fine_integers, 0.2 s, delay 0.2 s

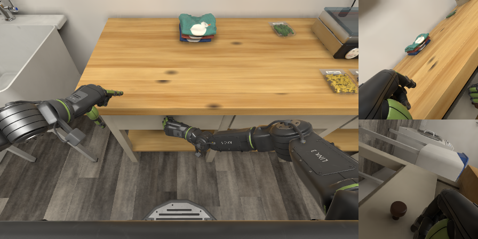R 542 43 659, 92 21 -34, -23 97 0, 0, tips 21 44 80, 17 49 125, 6 44 74, -10 40 66, -22 39 60. L 424 214 905, 33 -18 -93, -82 43 -38, 71, tips 15 12 123, 15 -104 124, 7 -43 74, -10 -40 66, -21 -39 60. Base. Head 0 56. Camera 103 1 1326, 55 0 -83, 0 -100 0
54231,4315,65863,-2194,19034,1550,0,2108,4412,8019,1698,4899,12490,581,4390,7449,-992,4026,6627,-2228,3860,5982,42400,21384,90518,-14985,24870,-4921,7081,1513,1190,12289,1517,-10439,12414,650,-4343,7431,-991,-3998,6605,-2146,-3924,5974,0,0,0,-11,9765

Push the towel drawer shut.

55316,4328,65999,-2135,18998,1522,0,2145,4418,8012,1688,5159,12508,583,4390,7440,-994,4026,6618,-2226,3861,5973,42422,21409,90495,-14987,24876,-4922,7073,1520,1165,12323,1518,-10596,12394,648,-4345,7442,-995,-3998,6607,-2147,-3938,5952,3,-5,0,1,9765
